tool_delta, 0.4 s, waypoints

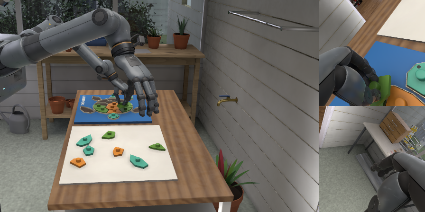R -40 330 903, 0 100 0, 62 0 -79, 96, tips 17 -13 122, 29 106 123, 6 107 125, -18 107 121. L -185 679 1865, 2 100 0, -95 2 31, 11, tips 16 -32 123, 25 -60 125, 6 -59 125, -14 -43 57. Base. Camera 1560, 2 35 94, 100 -4 0

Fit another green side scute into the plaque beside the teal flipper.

R500500500i500500500r500500500 L369558501501501523489t503483494i499510497m500510496r500500500 B500500500
